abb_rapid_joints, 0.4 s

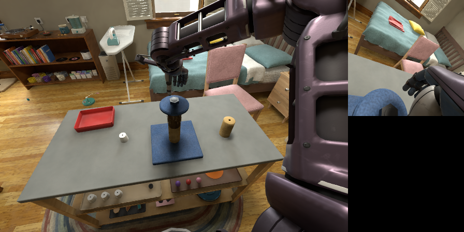R joints 137 27 -138 102 -91 68 -75, 528 -168 1107, 2 2 -100, 77 -64 0, 50, tips 13 8 105, 18 70 105, 3 71 105, -10 71 102, -23 72 92. Torso joints 667. Base. Camera 107 -28 1395, 68 -23 -70, -33 -95 -1
MoveAbsJ [136.5,27.3,-138.0,102.2,-91.1,68.1,-75.3], vmax, fine, tool0;
g_MoveTo 49.6;
Set_thumb [12.8,8.3,104.5];
Set_index [17.6,70.5,105.5];
Set_middle [3.4,70.6,105.2];
Set_ring [-10.5,71.1,102.3];
Set_little [-22.6,72.2,91.8];
Set_torso [667.4];
Set_base [0.0,0.0,0.0];

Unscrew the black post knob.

MoveAbsJ [134.4,27.0,-138.7,102.1,-92.3,67.7,-75.4], vmax, fine, tool0;
g_MoveTo 49.9;
Set_thumb [12.9,8.0,104.5];
Set_index [17.6,70.7,105.5];
Set_middle [3.4,70.4,105.2];
Set_ring [-10.5,70.9,102.3];
